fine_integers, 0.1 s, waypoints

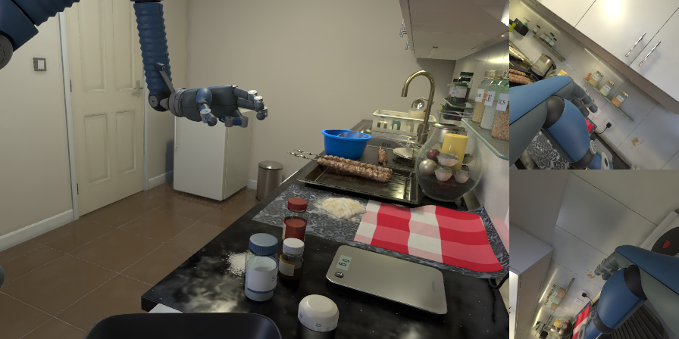R 791 -129 215, 10 99 7, 99 -10 2, 154, tips 26 -17 196, 37 167 199, 7 168 200, -22 168 194. L 570 612 266, 77 -61 -21, -64 -74 -21, 113, tips 27 0 198, 41 -138 200, 11 -140 200, -18 -65 107. Camera 994 -264 401, -37 89 -28, 91 40 8
79143,-12882,21516,-12195,-11218,-13281,15360,2630,-1731,19637,3711,16702,19851,696,16783,19960,-2208,16840,19372,56950,61215,26575,20292,-9612,17674,11348,2670,44,19815,4126,-13753,19975,1087,-14035,19951,-1821,-6463,10686

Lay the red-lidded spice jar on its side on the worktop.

79111,-12935,21537,-12183,-11221,-13296,15360,2630,-1731,19637,3712,16702,19851,695,16783,19960,-2208,16840,19372,63803,57870,23108,22187,-10119,15534,8579,2672,-1462,19808,4124,-12265,19966,1086,-12426,19953,-1801,-6468,10747
